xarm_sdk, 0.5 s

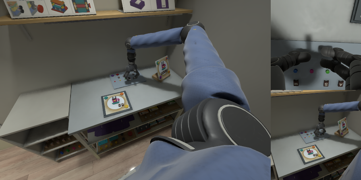R 766 -582 856, -1 3 -100, 35 94 2, 21, tips 0 -23 159, 15 21 160, -15 21 160. Camera 118 -63 1493, 54 -48 -69, -66 -75 0
arm.set_servo_cartesian([765.9, -582.0, 855.9, 178.7, -1.0, 159.5])
arm.set_gripper_position(118)
arm.move_thumb(0.0, -22.7, 158.6)
arm.move_index(15.2, 20.8, 160.4)
arm.move_middle(-15.2, 20.9, 160.2)

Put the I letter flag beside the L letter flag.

arm.set_servo_cartesian([827.5, -693.5, 855.1, 179.4, -0.4, 160.1])
arm.move_thumb(0.0, -22.9, 158.7)
arm.move_index(15.2, 21.0, 160.3)
arm.move_middle(-15.2, 20.6, 160.1)
